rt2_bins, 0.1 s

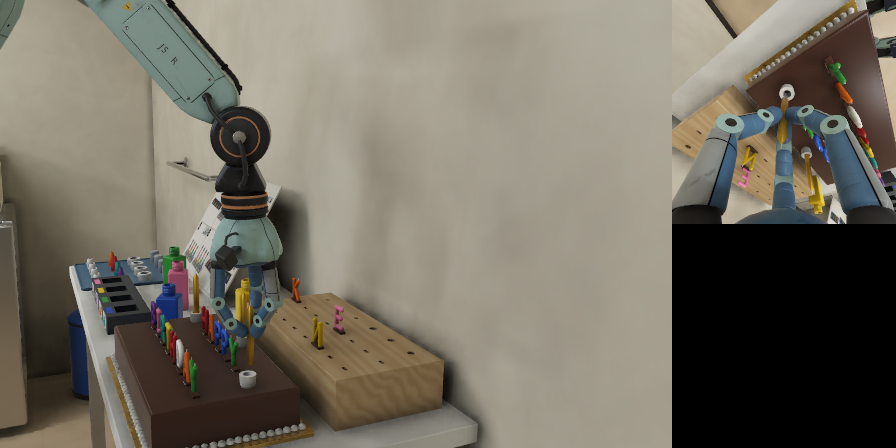R 422 -137 150, 3 0 -100, -46 89 -1, 5, tips 0 -11 146, 8 5 146, -9 5 146. Base. Camera 175 -924 433, 42 89 -17, 91 -42 2

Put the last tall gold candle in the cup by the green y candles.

0 128 128 128 128 128 128 255 128 128 128 128 128 128 128 128 128 128 128 128
